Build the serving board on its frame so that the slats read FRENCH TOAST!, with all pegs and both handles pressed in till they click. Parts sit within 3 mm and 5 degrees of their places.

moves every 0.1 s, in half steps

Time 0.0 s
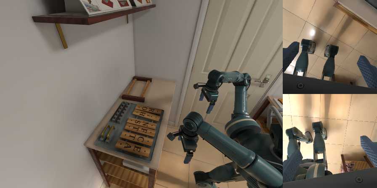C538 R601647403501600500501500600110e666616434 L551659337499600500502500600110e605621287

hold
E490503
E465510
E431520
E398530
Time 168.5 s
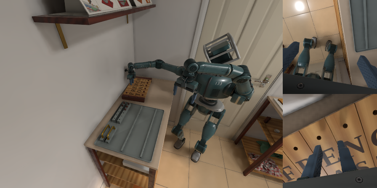C538 R473702556500600500544500590029e547647569 L565631406499600500429500570110e638592410

R490498386500492500500
R491500388500492500500
R490500386500492500500
R489500385500492500500
R490500386500492500500
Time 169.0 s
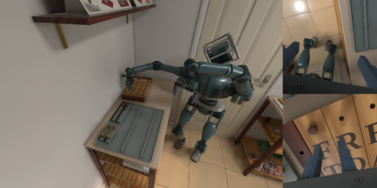C538 R471702526500600501538499593029e539647557 L565631406499600500429500570110e638592410

R491500390498492501500
R491500388497490499500e468492431 Le500500500
R490498386499492498500
R489498385500492500500
R490500386500492500500
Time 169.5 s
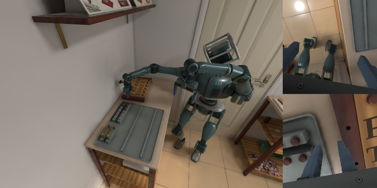C538 R468702496500600500531500595029e530645538 L565631406499600500429500570110e638592410

R490500393500492500500
R493498400498492501500
R494500415498494501500
R495500442501496502500
R495500463
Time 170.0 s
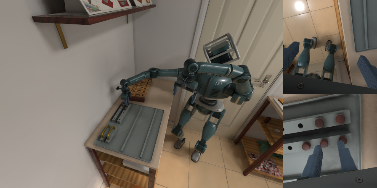C538 R466702473500600500525500597029e527646517 L565631406499600500429500570110e638592410

R497500486500498500500
hold
hold
R500500500
hold
hold
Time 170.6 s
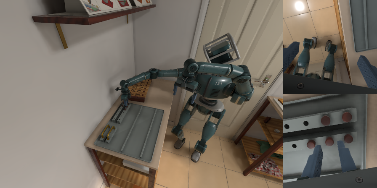C538 R466702471500600500524500597029e527646514 L565631406499600500429500570110e638592410

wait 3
R499508498
R499518498
R499526498
R499526498
R500524500
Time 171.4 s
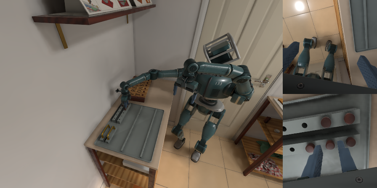C538 R466706471500600500524500597029e527648513 L565631406499600500429500570110e638592410

R500518500
hold
hold
R502500499501500502471
hold
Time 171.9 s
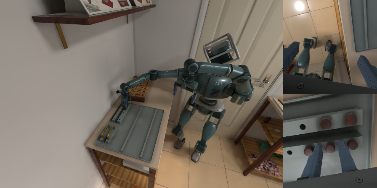C538 R466709471500600500524500597026e527649514 L565631406499600500429500570110e638592410

R500500500
hold
hold
hold
R500478500
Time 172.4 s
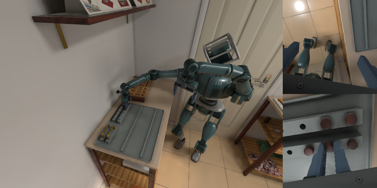C538 R466708471500600500524500597016e527649514 L565631406499600500429500570110e638592410

R500456500
R500444500
R500448506
R499460537
R499474571
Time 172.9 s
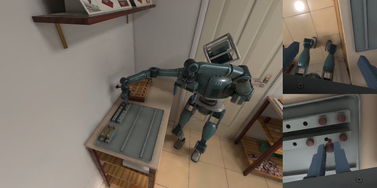C538 R466697473499600500524500597016e527644517 L565631406499600500429500570110e638592410

R496488599
R496496610
R497500618
R497500618
R497500618
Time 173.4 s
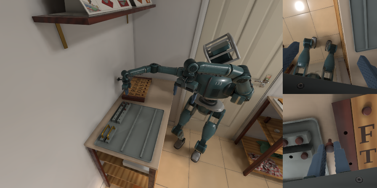C538 R465695505499600500524500597016e531644539 L565631406499600500429500570110e638592410

R498502616
R497502618
R498500614
R498500603
R497500589
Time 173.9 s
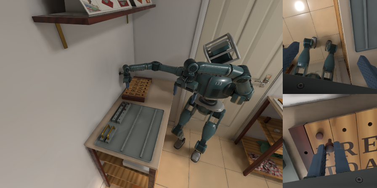C538 R464695533499600500524500597016e536645553 L565631406499600500429500570110e638592410

R498502563
R499500539
R500500517
hold
hold
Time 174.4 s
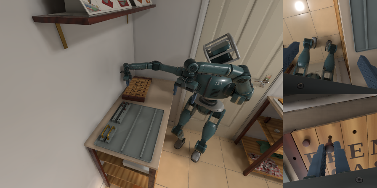C538 R464695540499600500524500597016e538645555 L565631406499600500429500570110e638592410

R502514499499500498500
R503526501
R503530501
R503526501
R500522500
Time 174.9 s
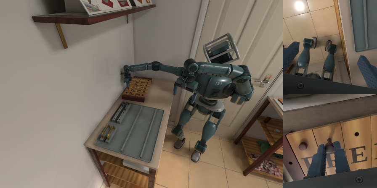C538 R465701541500600500524500597016e538646556 L565631406499600500429500570110e638592410

R500516500
R500516500
R500516500
R500516500
R500518500
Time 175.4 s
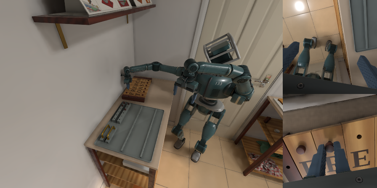C538 R465705541500600500524500597016e538647556 L565631406499600500429500570110e638592410

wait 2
R500506500
hold
R498506501500500500510
R498506501500500500509
hold
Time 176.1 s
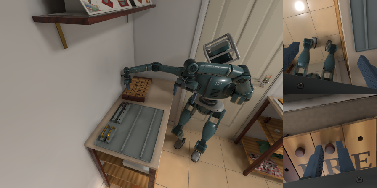C538 R464706541500600500524500597025e538648556 L565631406499600500429500570110e638592410

hold
R502496499
R500486500
R500476500500500500495
R500478500
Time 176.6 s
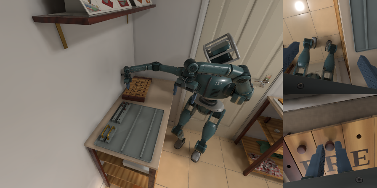C538 R464703540500600500524500597020e538647556 L565631406499600500429500570110e638592410

hold
hold
R500500500499500498500
R500500500499500498487
hold
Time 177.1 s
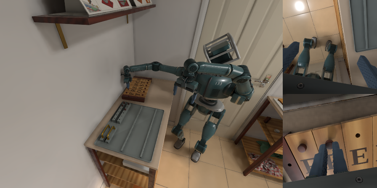C538 R464703541501600500524500597007e538647555 L565631406499600500429500570110e638592410

hold
hold
R500506500
R500516500
R500524500
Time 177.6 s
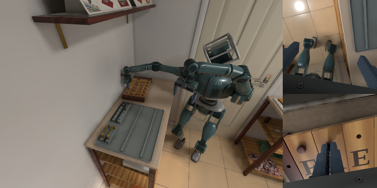C538 R464704541501600500524500597004e538647555 L565631406499600500429500570110e638592410

R500528500
R500536500
R498540501
R500532500
hold
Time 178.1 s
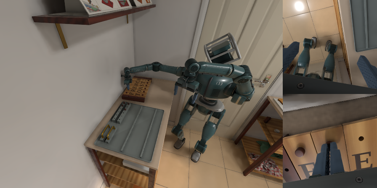C538 R465707540499600499525501597004e538648555 L566631406499600500429499570110e638592410

R499532503501500497500
hold
hold
R498506501
R500482496501500497525e501488502 Le498500501
R503470467
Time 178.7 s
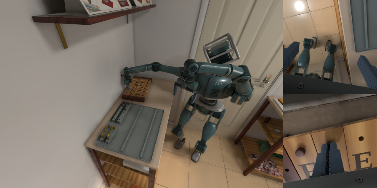C538 R464706540501600500524500597005e538647555 L564631406500600500429500570110e638593410

R508468435
R507482410
R505496400
R507500399
R507498399
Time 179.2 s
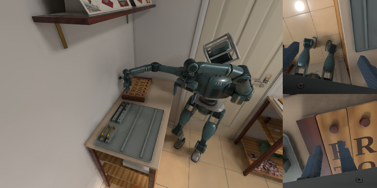C538 R466702518500600500525500597029e534646549 L565631406499600500429500570110e638592410

R507498397
R507500397
R509500397
R508500401
R506500412e490490444
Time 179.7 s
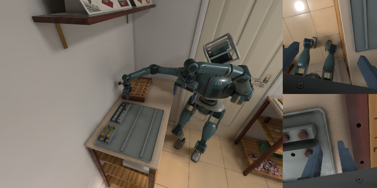C538 R468702494501600500525500597029e530646535 L565631406499600500429500570110e638592410

R504500430e490490450
R502498452e496496467
R504500471
R501502487
hold
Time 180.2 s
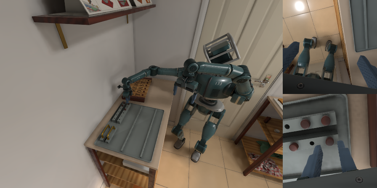C538 R469702480501600500525500597029e528644527 L565631406499600500429500570110e638593410

hold
hold
R500510500
R500518500501498502500
R501526502
R501526502
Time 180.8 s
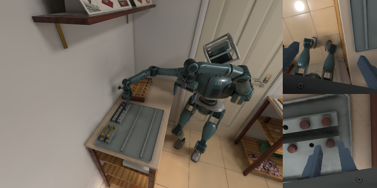C538 R469705480500600500524500597029e528646527 L565631406499600500429500570110e638593410

R500524500
R500518500
R500510500
hold
hold
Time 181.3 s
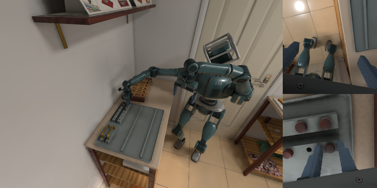C538 R469709480500600500524500597029e528647527 L565631406499600500429500570110e638593410

R500500500498500501471
hold
hold
hold
hold
hold
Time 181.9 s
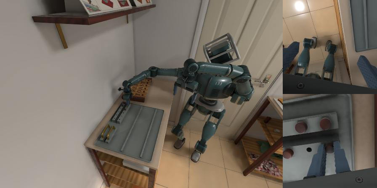C538 R469709480500600499524501597016e528647527 L565631406499600500429500570110e638593410

R500478500
R500456500
R500444500
R502448506
R499460532502502499500
